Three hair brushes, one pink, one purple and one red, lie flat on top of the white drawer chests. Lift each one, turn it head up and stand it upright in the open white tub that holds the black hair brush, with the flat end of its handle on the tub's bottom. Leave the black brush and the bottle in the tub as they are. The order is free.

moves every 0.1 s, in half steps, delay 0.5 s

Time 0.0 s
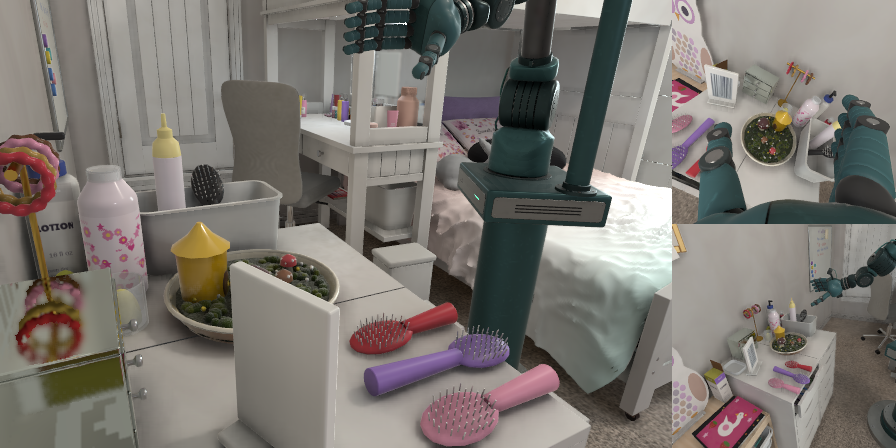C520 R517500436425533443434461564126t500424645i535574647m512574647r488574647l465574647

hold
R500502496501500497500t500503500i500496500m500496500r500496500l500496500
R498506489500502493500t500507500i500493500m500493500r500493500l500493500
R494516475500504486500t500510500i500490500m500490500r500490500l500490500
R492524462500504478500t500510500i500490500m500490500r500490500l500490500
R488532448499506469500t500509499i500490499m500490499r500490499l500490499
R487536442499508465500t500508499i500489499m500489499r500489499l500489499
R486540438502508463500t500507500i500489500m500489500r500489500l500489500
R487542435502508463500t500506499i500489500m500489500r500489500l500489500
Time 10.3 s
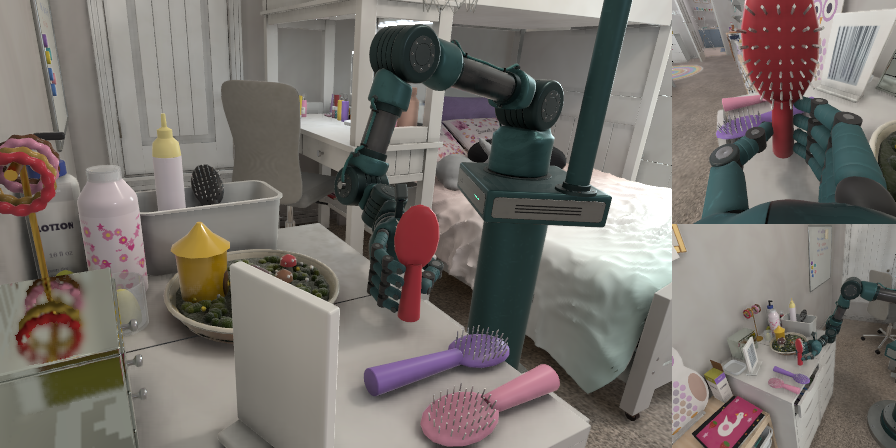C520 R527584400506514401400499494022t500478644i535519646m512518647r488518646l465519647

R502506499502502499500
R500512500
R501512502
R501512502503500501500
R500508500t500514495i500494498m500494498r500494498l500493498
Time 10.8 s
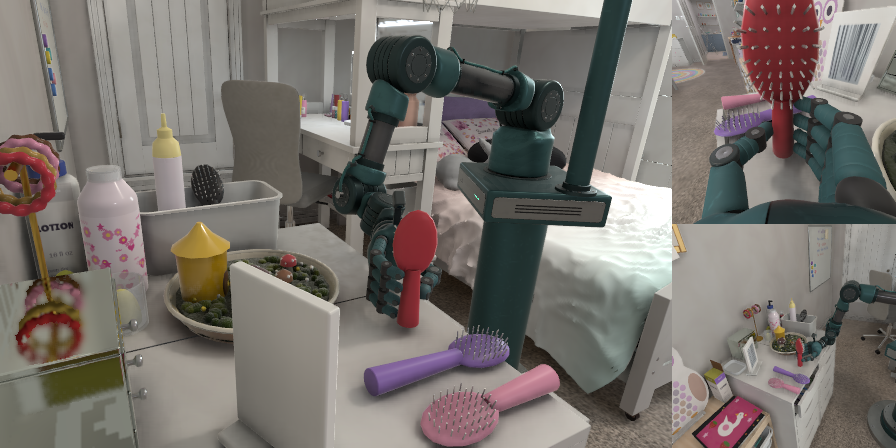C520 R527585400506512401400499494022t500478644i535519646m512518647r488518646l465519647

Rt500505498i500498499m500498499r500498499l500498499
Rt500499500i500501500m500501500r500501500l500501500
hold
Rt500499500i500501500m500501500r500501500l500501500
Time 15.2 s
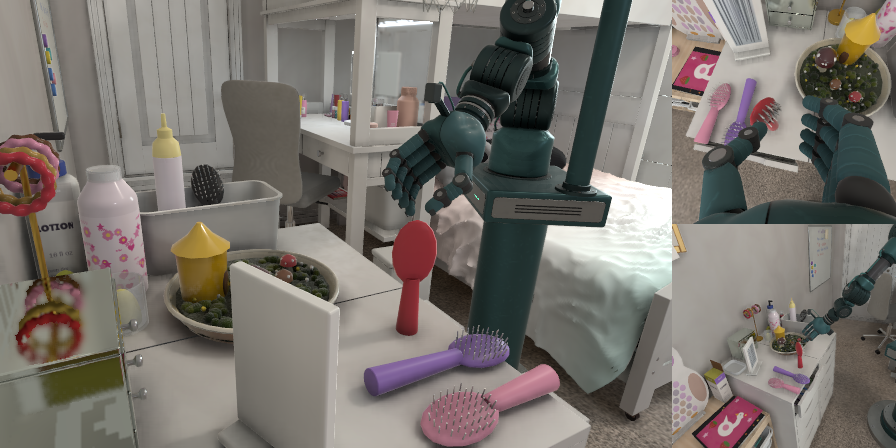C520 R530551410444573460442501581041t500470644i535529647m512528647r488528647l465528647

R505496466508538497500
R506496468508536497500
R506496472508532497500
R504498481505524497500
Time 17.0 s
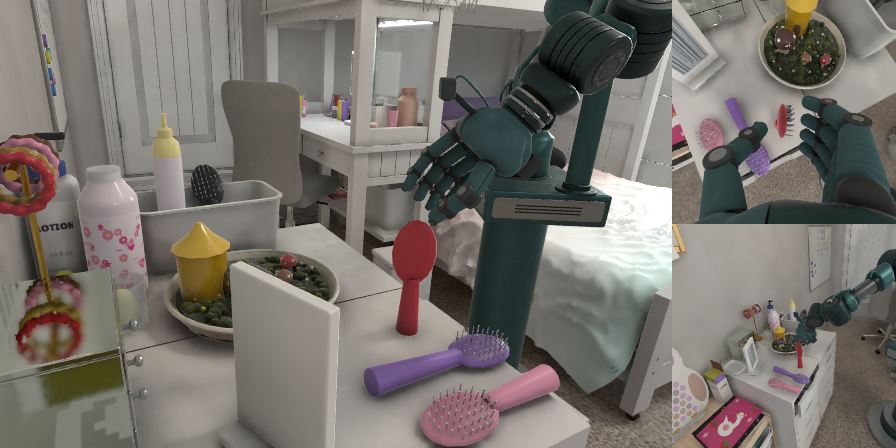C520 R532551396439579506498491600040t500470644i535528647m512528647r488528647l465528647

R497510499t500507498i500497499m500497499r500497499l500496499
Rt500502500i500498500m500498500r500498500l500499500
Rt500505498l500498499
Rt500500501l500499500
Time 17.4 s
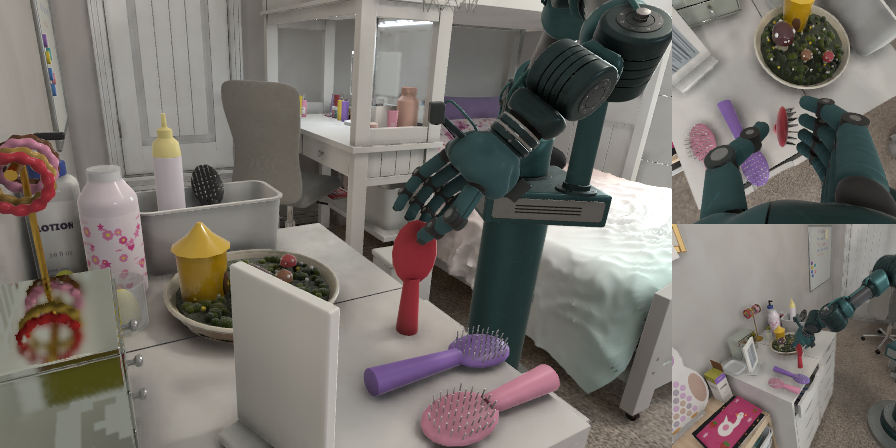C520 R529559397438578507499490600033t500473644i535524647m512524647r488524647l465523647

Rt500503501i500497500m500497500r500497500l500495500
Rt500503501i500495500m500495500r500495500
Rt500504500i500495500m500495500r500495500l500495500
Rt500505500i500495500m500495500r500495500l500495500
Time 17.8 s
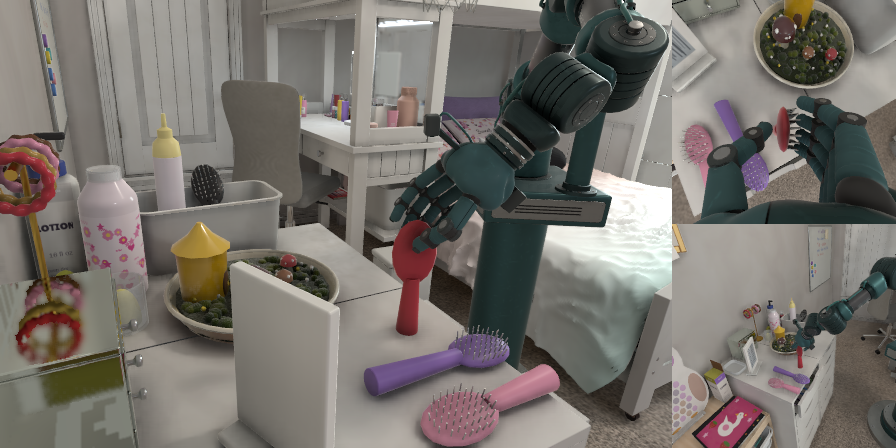C520 R529561397438578507499490600025t500478643i535521647m512521647r488521647l465520646

Rt500505500i500495500m500495500r500495500l500495500
Ri500495500m500495500r500495500l500496500
Rt500505500i500495500m500495500r500495500l500497500
Rt500505500m500497500r500497500
Rt500504498i500499499l500498499
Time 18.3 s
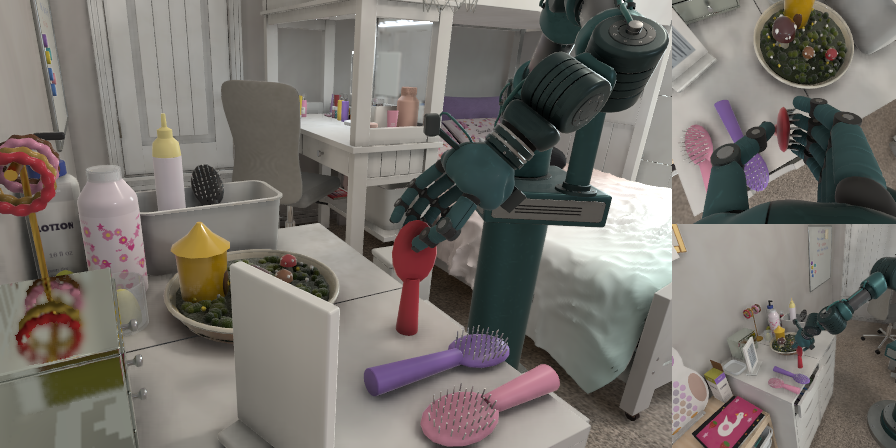C520 R529561397438578507499490600018t500480644i535517647m512517647r488517647l465515647

Rt500509496i500498498m500497498r500496498l500496498
Rt500514493i500496498m500494497r500494497l500494498
hold
Ri500496499m500493497r500493497
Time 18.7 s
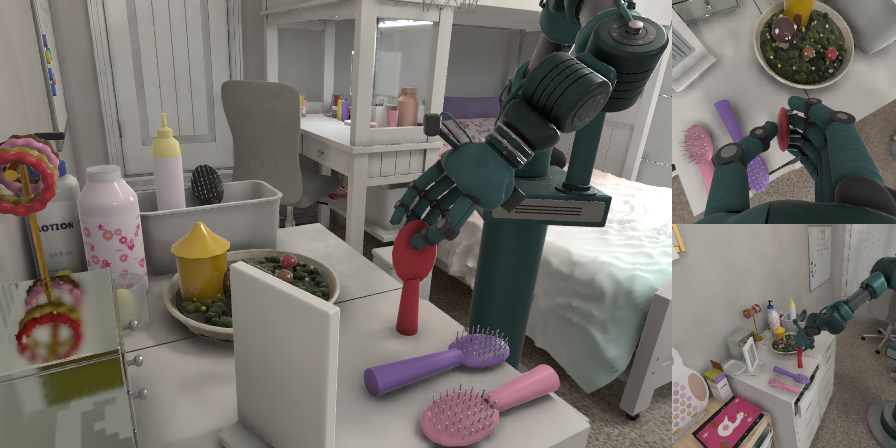C520 R529561397438578507499490600009t500484644i535511647m512512647r488512647l465511647

Rt500512495m500492497
Rr500492497
hold
hold
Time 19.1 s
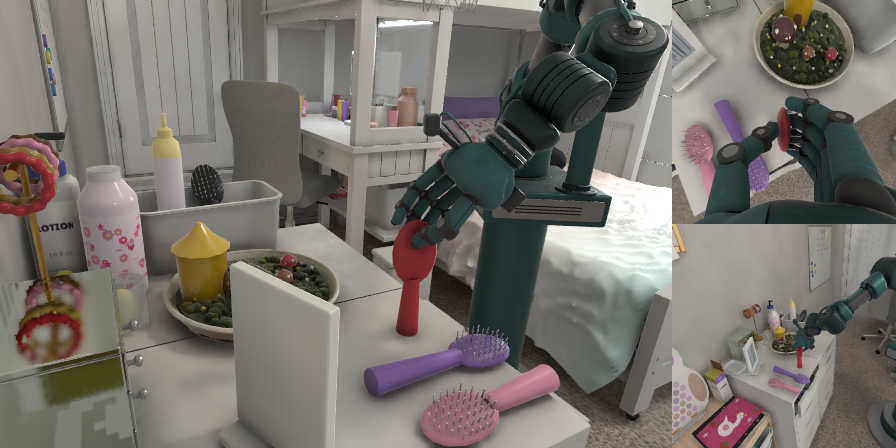C520 R529561397438578507499490600007t500487643i535508645m512512646r488511646l465507645

R500494500
R498484501
R493464507
R484448515502498499500
R471430526502496499500
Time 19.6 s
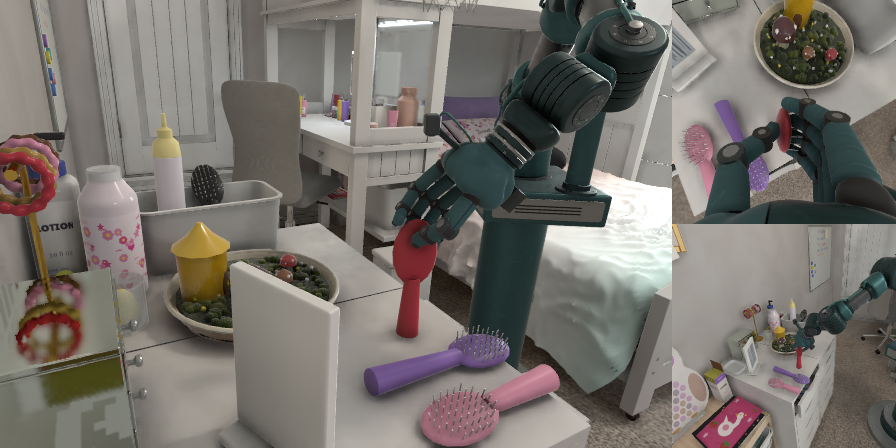C520 R529561397438578507499490600006t500487643i535505644m512512646r488511646l465507645

R460418535502496499500
R453412542503494501500
R448412545503494501500
R445412547503494501500
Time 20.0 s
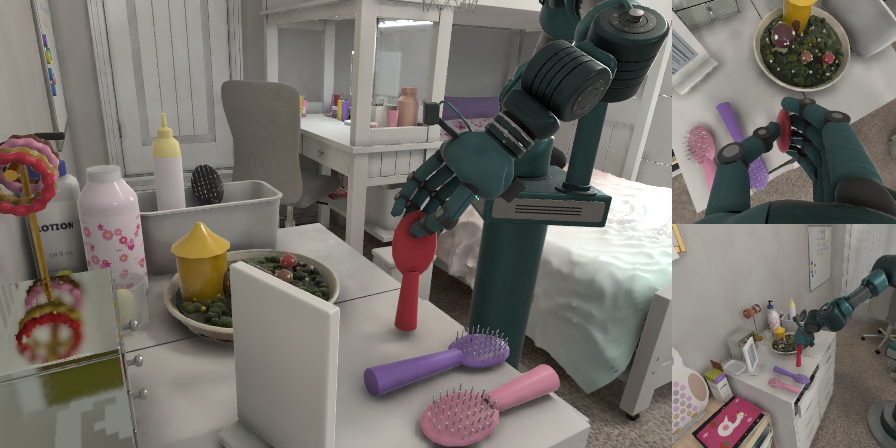C520 R527555398438578507498490599006t500488643i535505644m512512646r488511646l465507645

R444418550503494501500
R438438556504494500500
R433460559m500491496l500496498
R425480565502498499500
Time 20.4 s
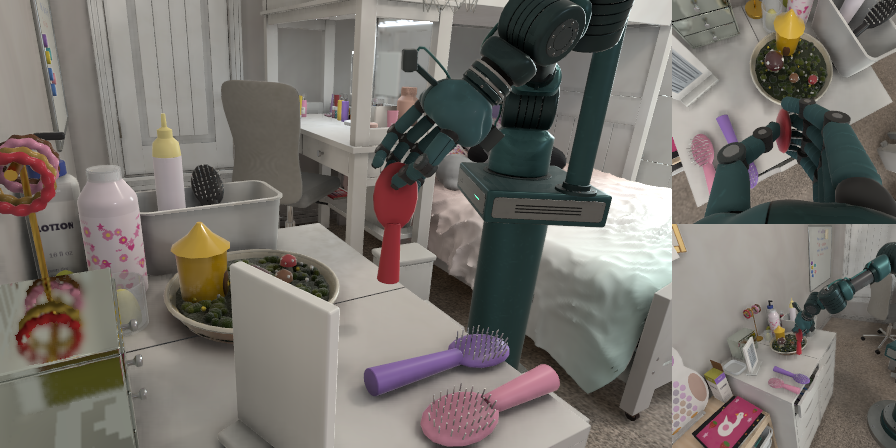C520 R518538406438578506494488599006t500488643i535505644m512512647r488511646l465507645

R422492567501496502500
R419498571501496502500
R421500569
R419498571502498499500
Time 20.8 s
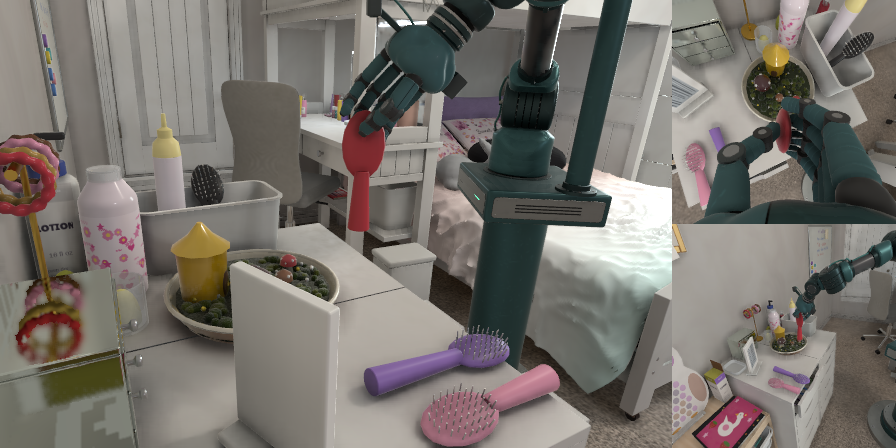C520 R506525417438578505491486599006t500488643i535505644m512512646r488511646l465507645

R421498569502496499500
R419500571
R421500569501496502500
R421500569503496501500
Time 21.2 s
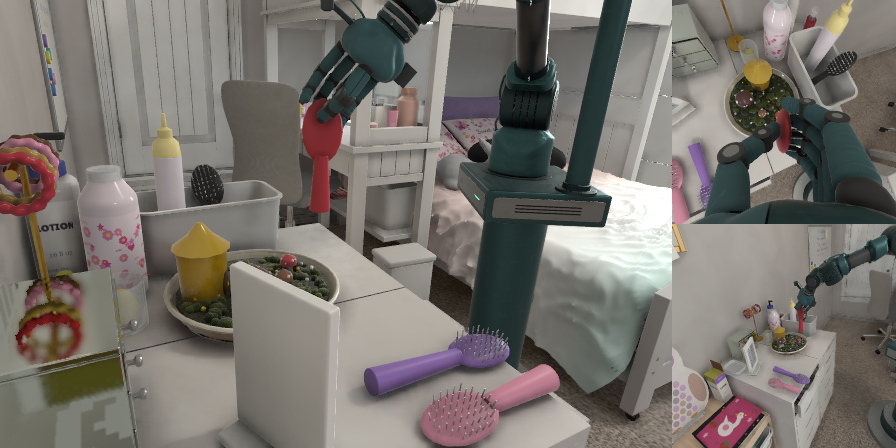C520 R490524431438578504489486598006t500488643i535505644m512512646r488511646l465506645

R423498568
R425500565500498500500t500510496m500490497r500492497
R434500556500496500500
R451500543
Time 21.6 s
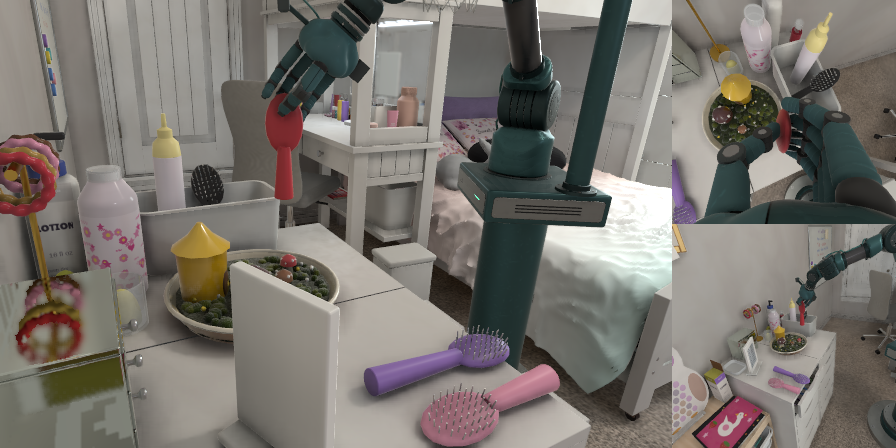C520 R474523445438578504486484598006t500488643i535505644m512512646r488511646l465506645

R470500527
R486498511
R494498506
hold
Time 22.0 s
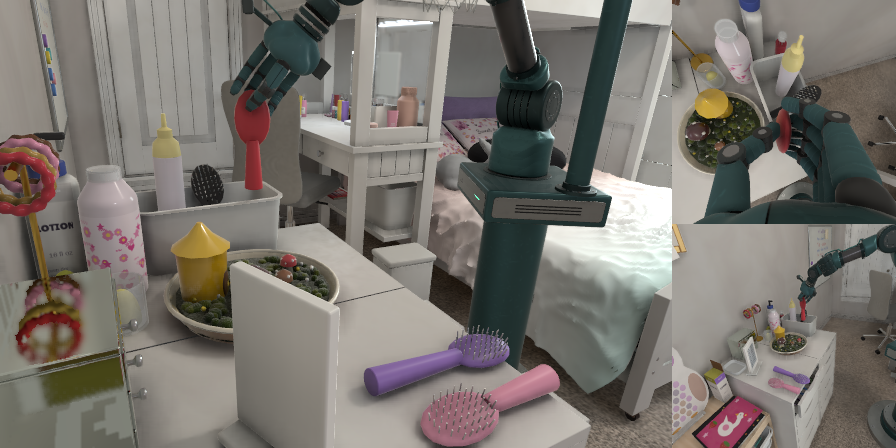C520 R459523458438578503484484597006t500488643i535505644m512512647r488511646l465506645

hold
hold
R501508497500498500500
R499518498500496500500
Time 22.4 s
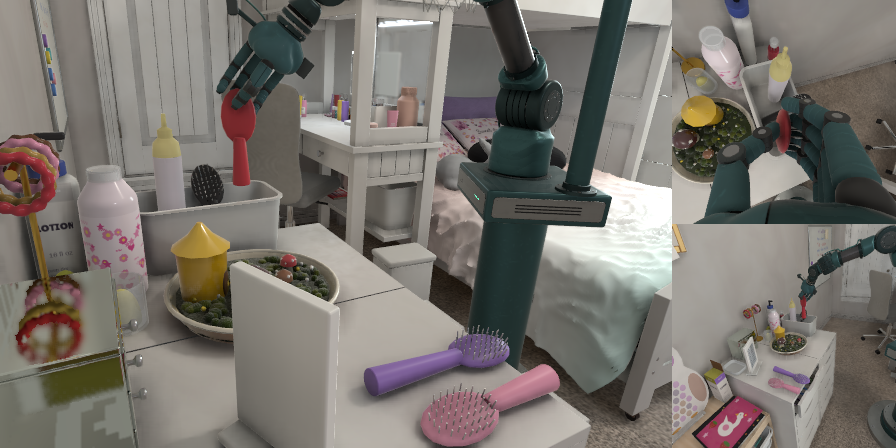C520 R455523461438578503484484597006t500487643i535505644m512512647r488511646l465506645

R499538498502496499500
R499554498503496501500
R501572497
R500576500
R500582500
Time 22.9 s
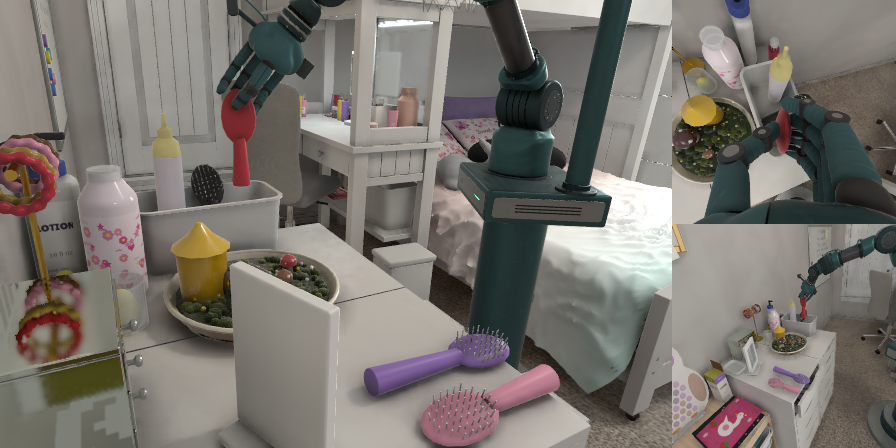C520 R455525461438578502482483597006t500487643i535505644m512512647r488511646l465506645

R500582500
R500576500
R501568502
R501552502
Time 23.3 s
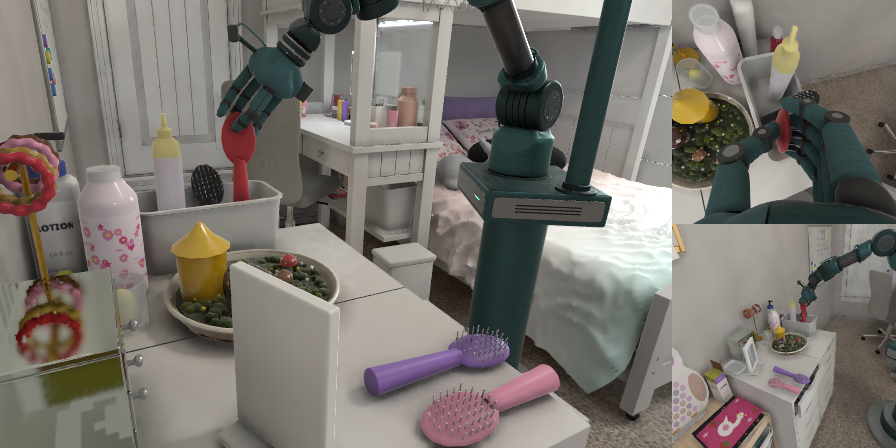C520 R454538461438578502481482597006t500487643i535505644m512512647r488511646l465506645

R500534500
R500522500
R500518500t500510496m500490495l500497499
R500512500
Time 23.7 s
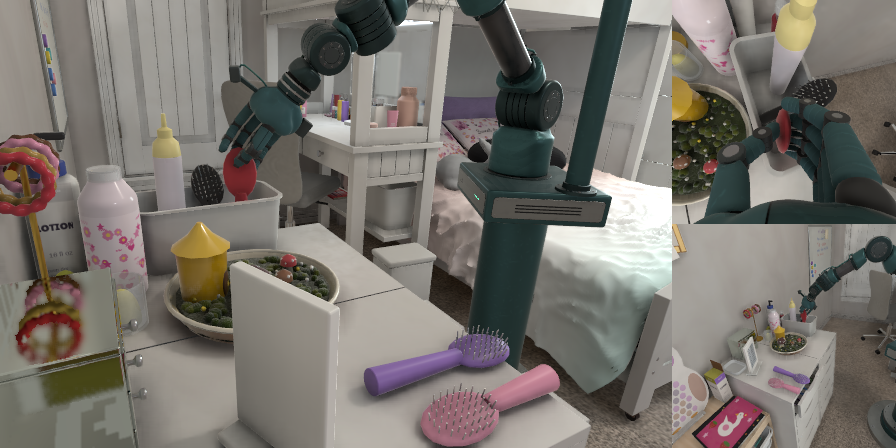C520 R454553461438578502481482597006t500487643i535505644m512512647r488511646l465506645

R500506500t500508497m500492497r500494498l500498499
Rt500503499m500498499r500498499l500499499
Rt500499500m500500501r500501500l500501500
Ri500501500m500501500
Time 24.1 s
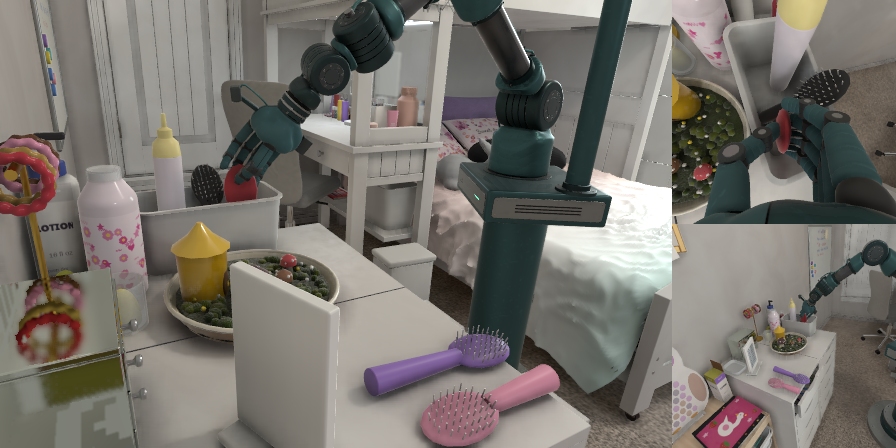C520 R454559461438578502481482597006t500487643i535505644m512512647r488511646l465506645

Rt500499500i500502500r500501500l500501500
Rt500499500m500501500l500501500
Rt500496500i500504500m500503500r500503500l500503500
R500502500t500492500i500509501m500508499r500507499l500509500
Rt500491501i500510502r500507500l500510501
Rt500494501i500509502m500504500r500505500
Rl500505501
Rt500499500i500503501
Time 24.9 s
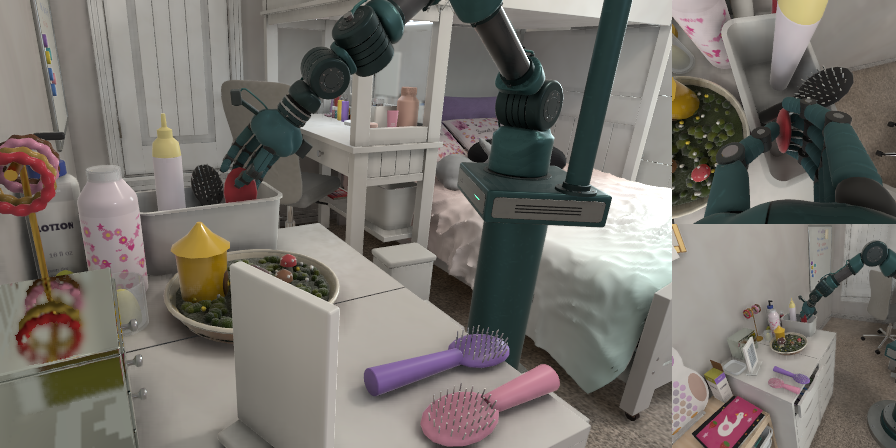C520 R454560461438578502481482597010t500486643i535507644m512514647r488513647l465508645

Rm500499500
Ri500502500
Ri500501500
hold
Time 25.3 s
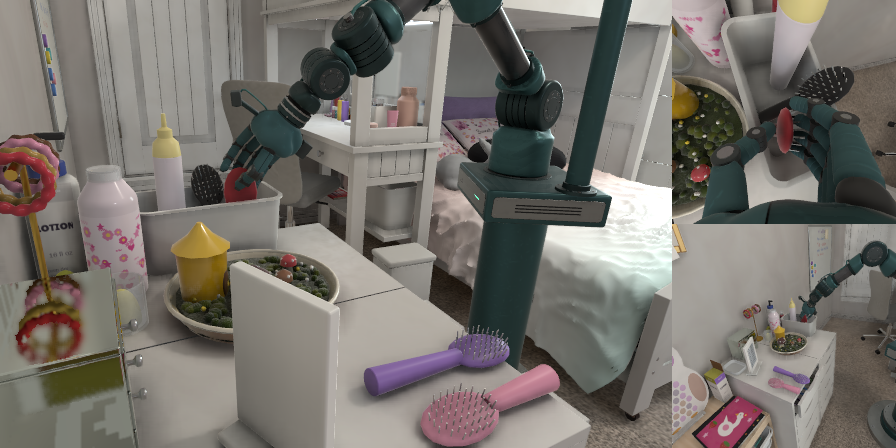C520 R454560461438578502481482597023t500479644i535517646m512520647r488519646l465517646

hold
R502494499
R504484500
R506470498
R511458498499500498500t500498500i500502500m500502500r500502500l500503500
R519454488t500494500i500506500m500505500r500505500l500506500
R531456478500498496500t500491500i500509500m500509500r500509500l500509500
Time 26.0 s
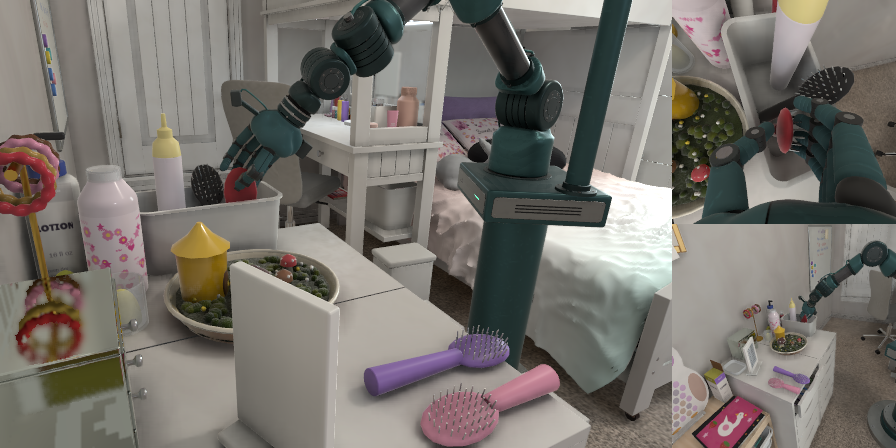C520 R454560461438578502481482597023t500479644i535519646m512520647r488520646l465519646

R547470455499496491500t500490500i500510500m500509500r500509500l500510500
R561480440496496486500l500507500
R573490425496494483500
R575494421496494483500
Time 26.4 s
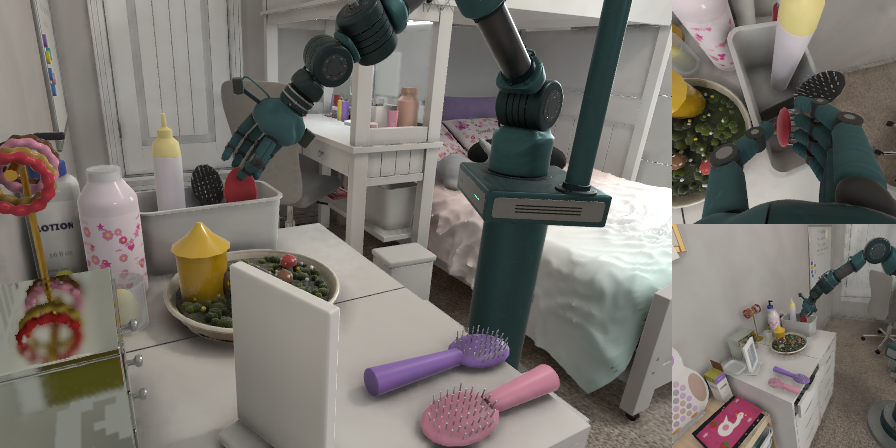C520 R457552460438578501481483597026t500477644i535521646m512521647r488521646l465521646

R579494416496494483500
R578494417496494483500
R579494419495494482500
R579496419495494482500
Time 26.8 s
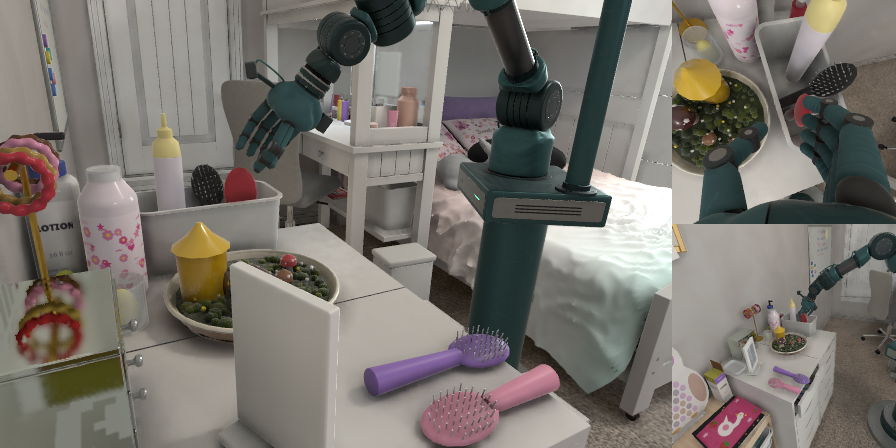C520 R468547449445583498476486596043t500469644i535530646m512530647r488530646l465530646

R577498420495494482500
R576502418496494483500
R576510418498494482500
R577520420497494481500
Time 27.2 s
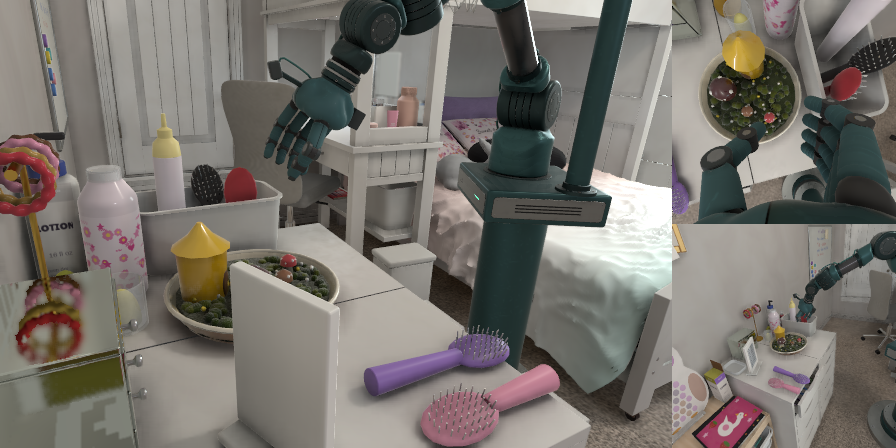C520 R485546432455589494471492595045t500468644i535531646m512530647r488530646l465530646

R575528421495494482500
R574532422495494482500
R574538422495494482500
R573538425496494483500
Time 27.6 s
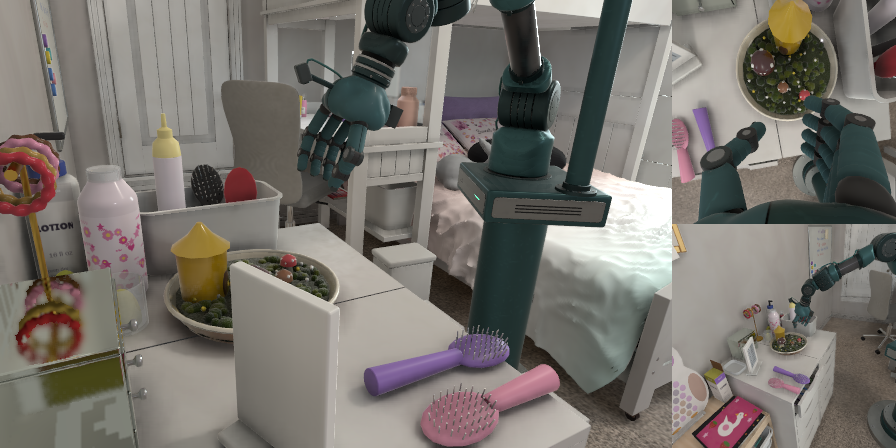C520 R500547416466593490467498594045t500467644i535531646m512530647r488530646l465530646

R574538422496494483500
R575538421495494482500
R572538423495494482500
R574538422495494482500
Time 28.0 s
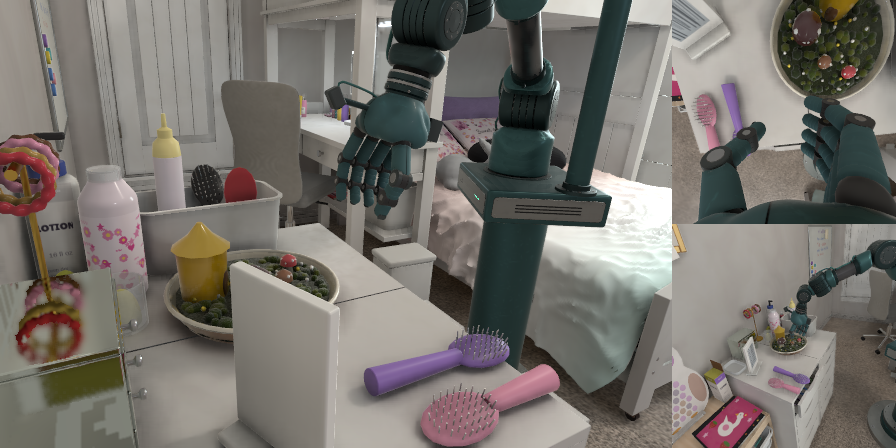C520 R516553400478597487463504593045t500467644i535531646m512530647r488530646l465530646

R572538423495494482500
R573538425495494482500
R570542427494494483500
R565548430494494483500
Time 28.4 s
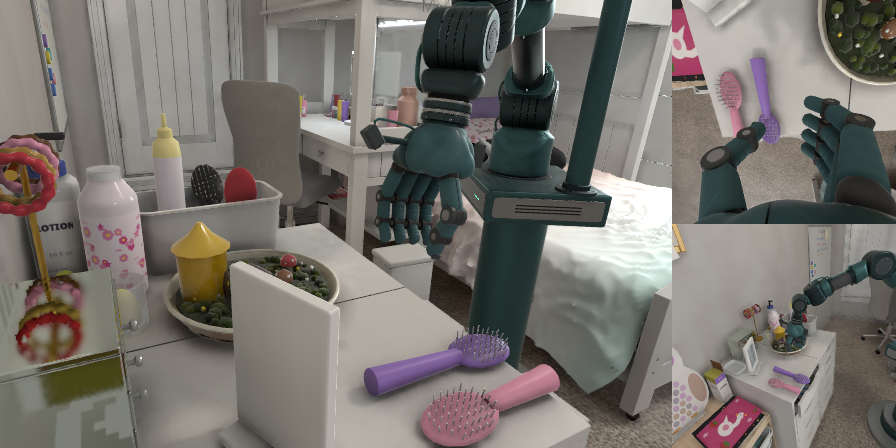C520 R531561384491598484461511591045t500467644i535531646m512530647r488530646l465530646

R549556447496494483500
R531562466498494485500
R513554482497496488500
R504538495497498492500
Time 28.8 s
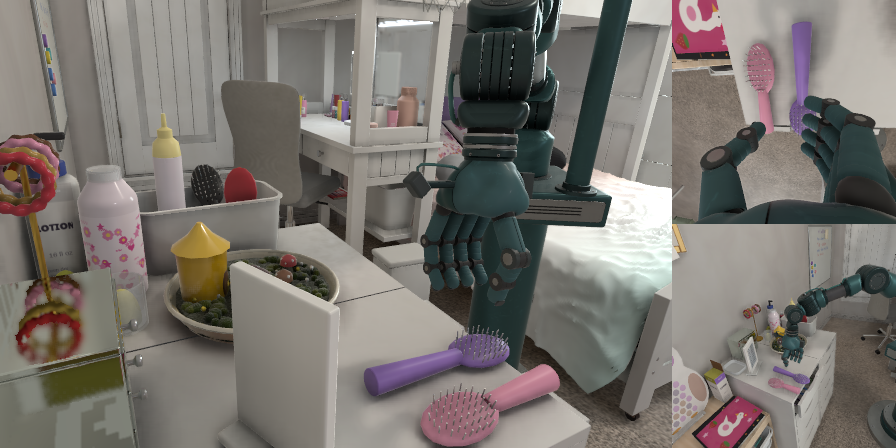C520 R546569369503598481459518589045t500467644i535531646m512530647r488530646l465530646

R500520500
hold
hold
hold
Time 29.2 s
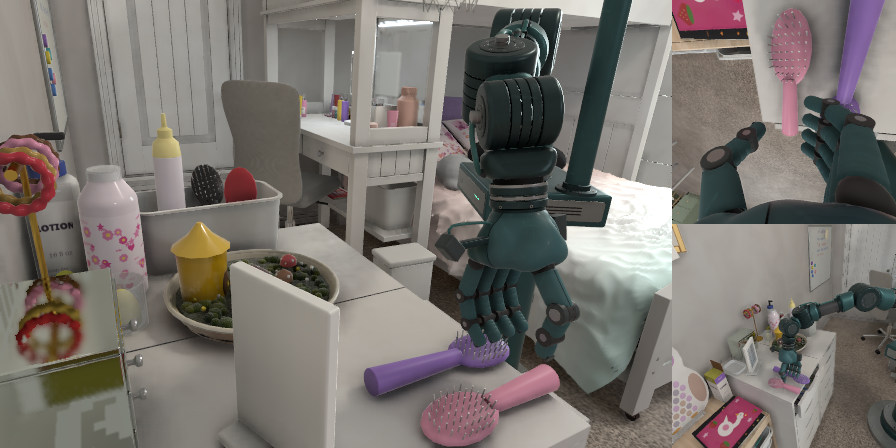C520 R554580360513597480457524587045t500467644i535531646m512530647r488530646l465530646

R499506498497500499500
R498516497
R498530497
R499538498
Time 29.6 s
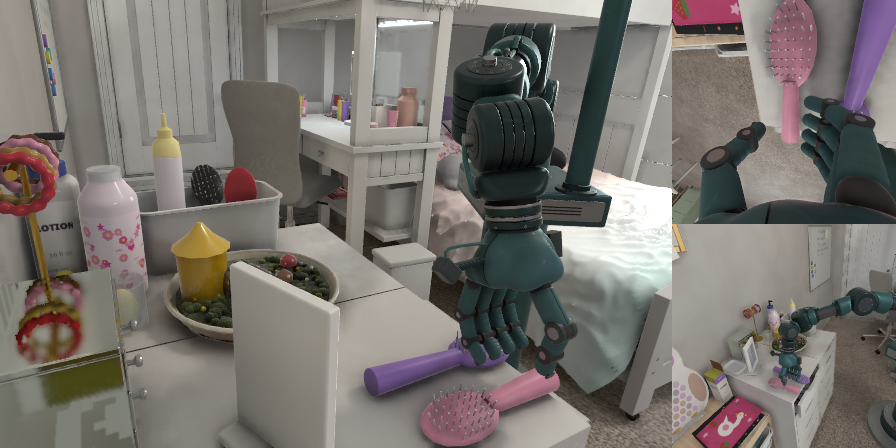C520 R554583360515597479458525587045t500467644i535531646m512530647r488530646l465530646

R499538498
R501534497
R502526499
R500514500
R498506501
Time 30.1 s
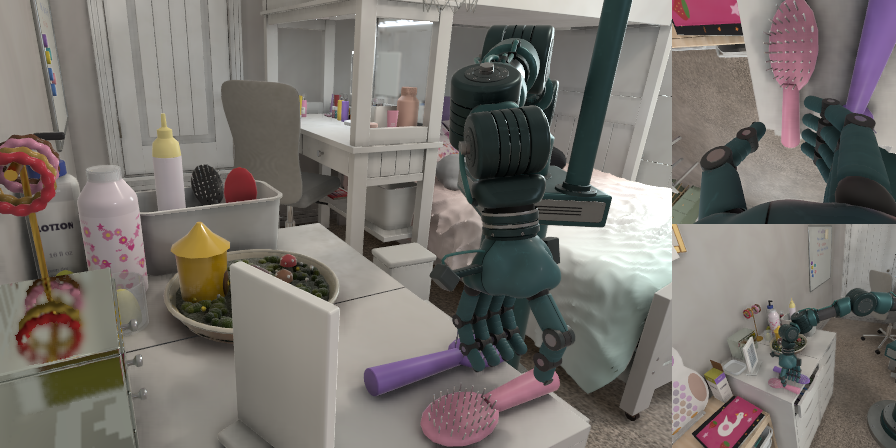C520 R553587360515596478458526587045t500467644i535531646m512530647r488530646l465530646

hold
hold
Rt500501500i500499500m500498500r500499500l500499500
Rt500505500i500495500m500494500r500495500l500495500
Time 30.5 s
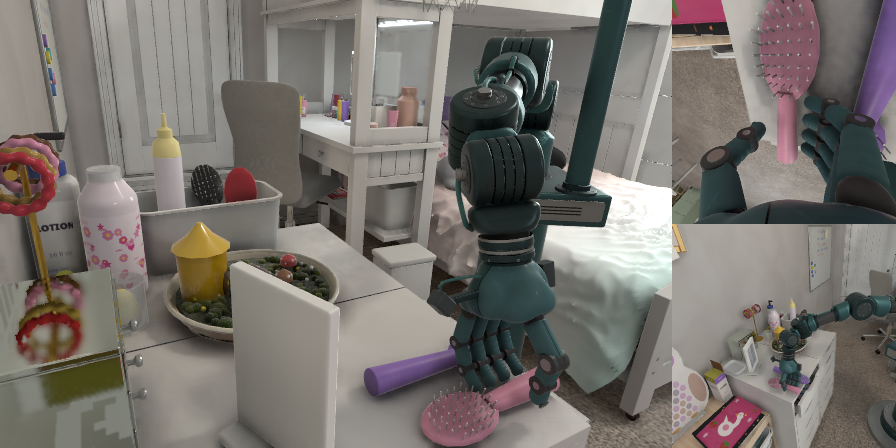C520 R554593360515596478458526587045t500467644i535531646m512530647r488530646l465530646

hold
Ri500495500r500495500
Rt500502500i500499500r500499500l500499500
Rt500508498i500497499m500496499r500497499l500497499
Rt500501500i500500501m500499500r500501500l500501500
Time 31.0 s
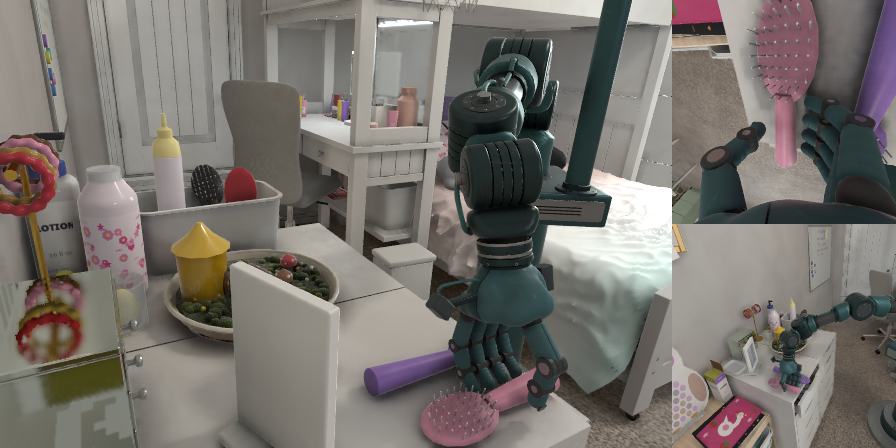C520 R553593360515596478458526587043t500468644i535530646m512529647r488529646l465529646

R500504500t500506499i500497500m500498499r500498500l500498500
R500506500t500499501i500500501m500499500r500500501l500500501
Rt500503501i500496500m500496500r500496501l500496501
Rt500505501i500495500r500493500l500493500
Rt500504500i500495500m500496500r500495500l500490500
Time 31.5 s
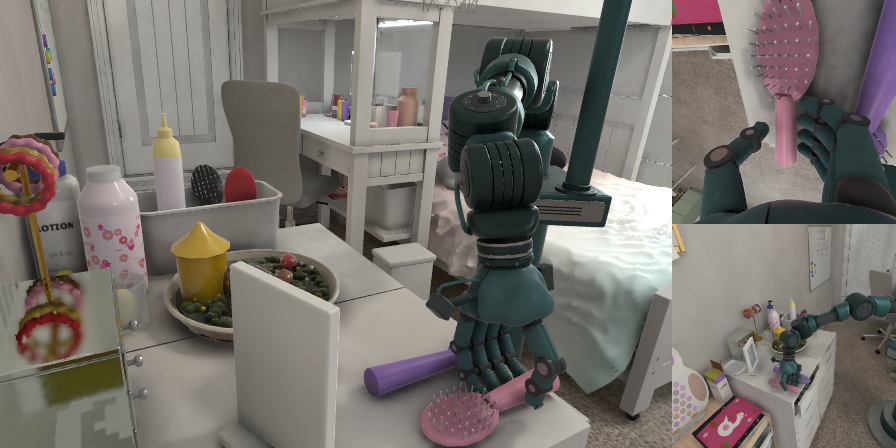C520 R553593360515596478458526587032t500473644i535525646m512523647r488525646l465525646

Rt500505500i500495500m500495500r500494500l500494500
Rt500501500i500495500m500495500r500495500l500499500
Ri500499499m500501500r500499499l500498499
Rt500509497i500498499m500499499r500498499l500496498
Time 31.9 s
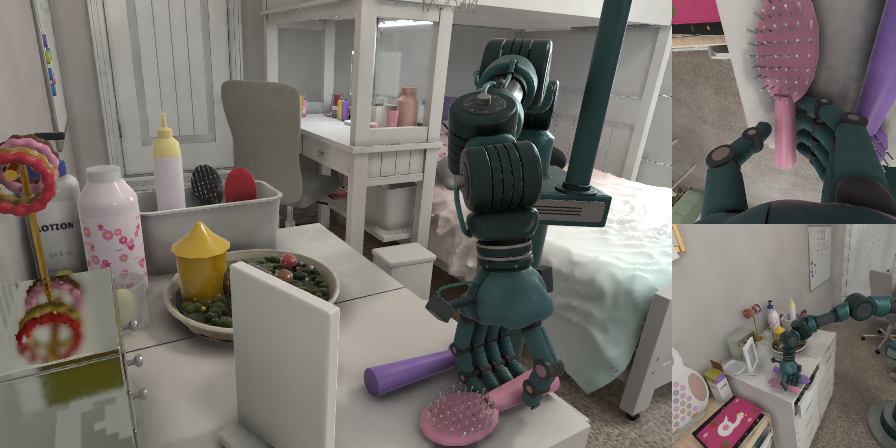C520 R553594360515596478458526587029t500475644i535523647m512521646r488523647l465524647

Rt500517494i500496498m500497498r500496498l500493498
Rt500521492i500493498m500493498r500493498l500492498
Rl500491498
Ri500492498m500493498r500492498l500490497
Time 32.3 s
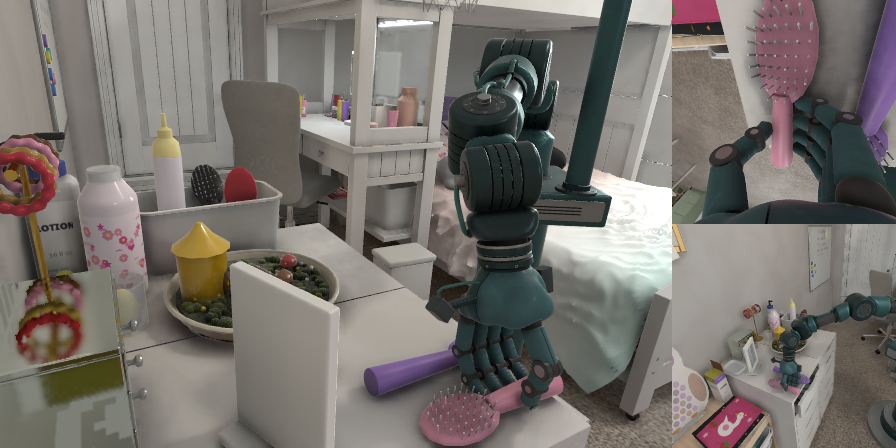C520 R553594360515596478458526587023t500476645i535519647m512517647r488518647l465519647

hold
hold
R500494500
R500486500498500501500
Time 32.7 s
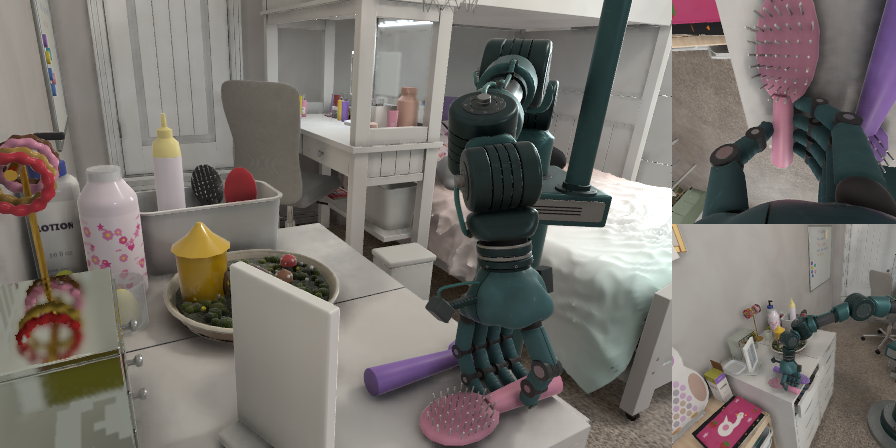C520 R553594360515596478458526587021t500479644i535519647m512518646r488518647l465518647

R500472500496500500500
R499460503493498500500
R494452509487492499500
R491452515480486498500
R488454522474484500500
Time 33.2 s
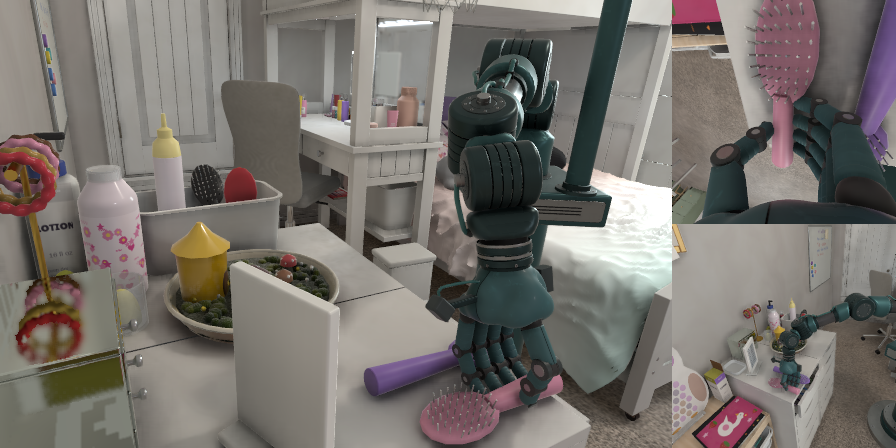C520 R553593360515596478458526587021t500479644i535519647m512517646r488518647l465518647

R490456525468482502500
R487460532463484502500
R484466534463486502500
R483474537463488505500
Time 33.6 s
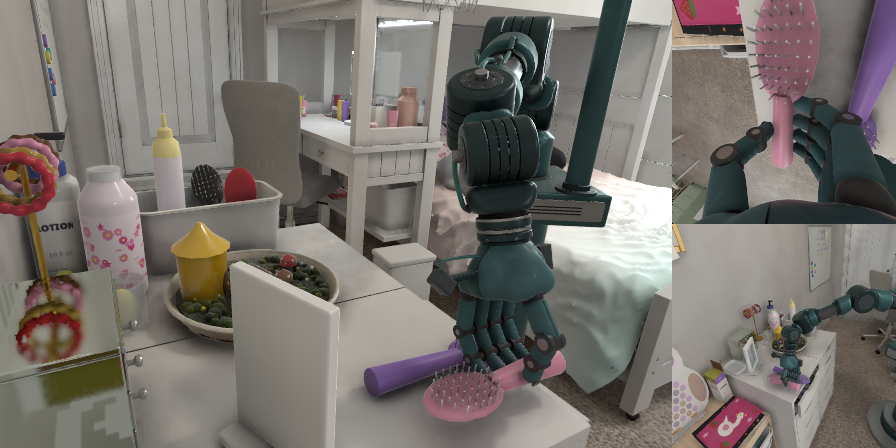C520 R552584361517594470454534582021t500479644i535519647m512517646r488518647l465518647

R484480539462492508500
R484482541463494512500
R482482542463496512500
R484482541464500514500
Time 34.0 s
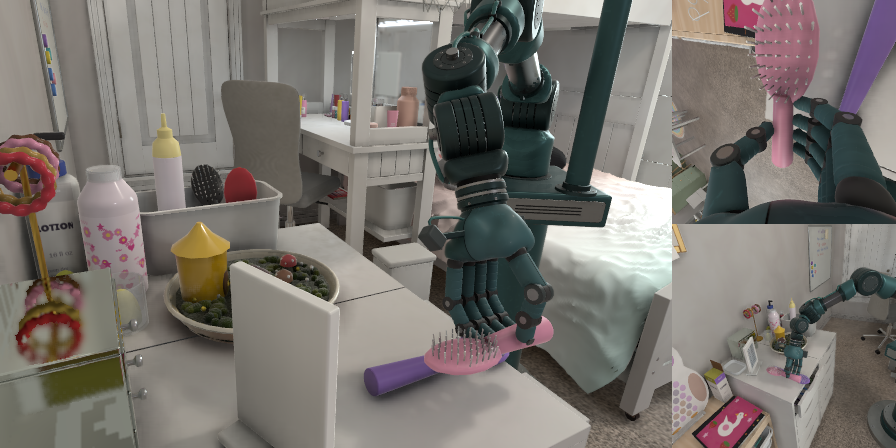C520 R550576367520585451445551566021t500479644i535519647m512517646r488518647l465518647

R481484541465504515500
R484484541466506522500
R483482540467508523500
R484484539470510524500
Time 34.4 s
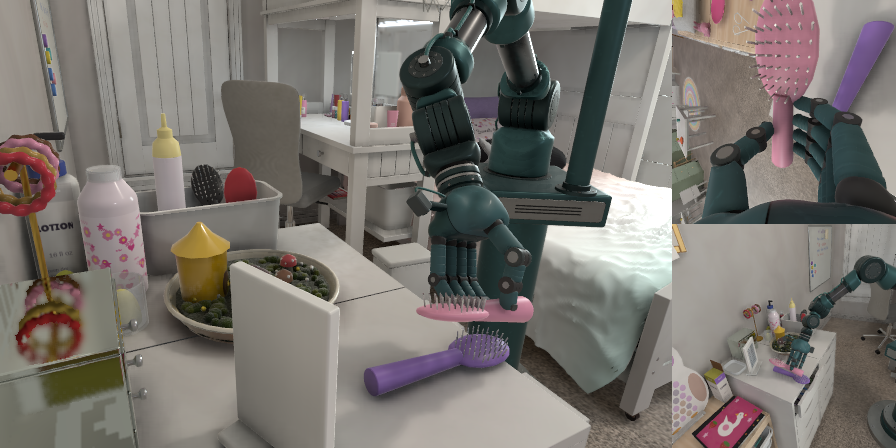C520 R547572374517571431437561548021t500479644i535519647m512517646r488518647l465518647

R483488540473512524500
R484492541476516525500
R480498543478518528500
R479506545481520529500
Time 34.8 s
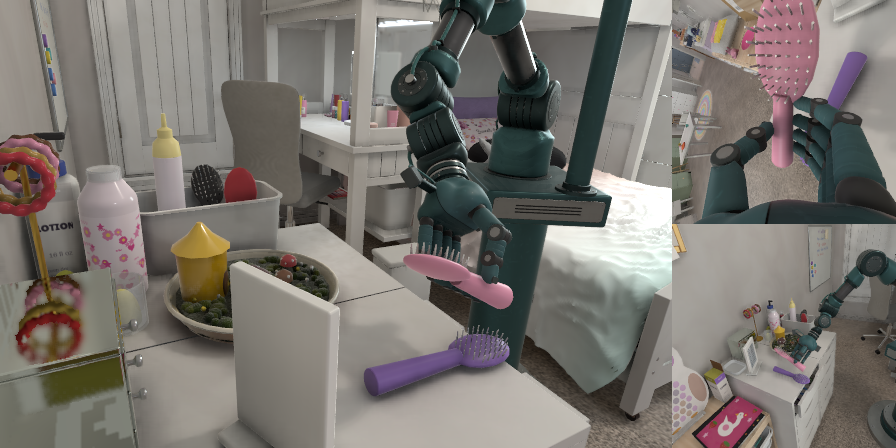C520 R543568382505554416430562536021t500479644i535519647m512517646r488518647l465518647

R478512547486522530500
R480514546489524531500
R480514543492524531500
R480516543493526530500
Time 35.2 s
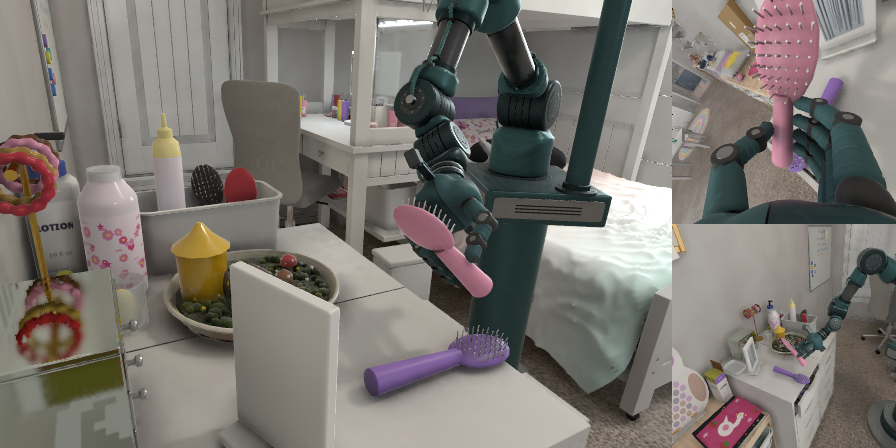C520 R539566391488538408423555533021t500479644i535519647m512517646r488518647l465518647

R481512541497526528500
R486510530498520523500
R491506520499514517500
R492508517500512514500
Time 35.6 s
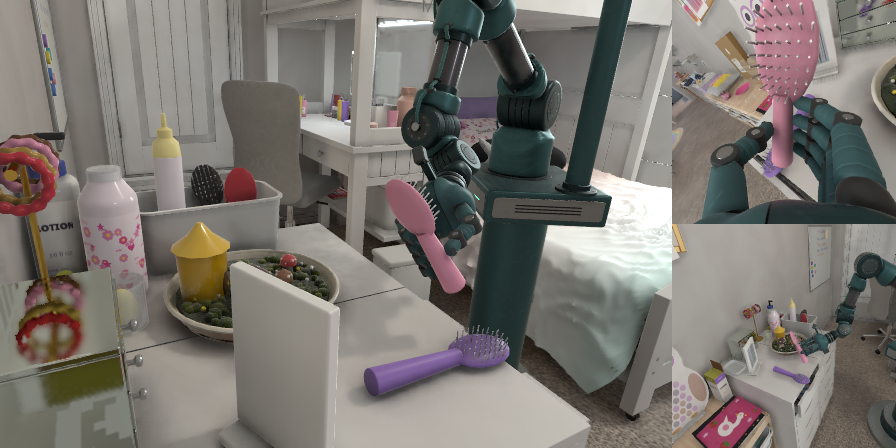C520 R534568400467526409418540542021t500479644i535519647m512517646r488518647l465518647

R493506514501510513500
R492506517501512513500
R487506525501516521500
R486510530503522527500
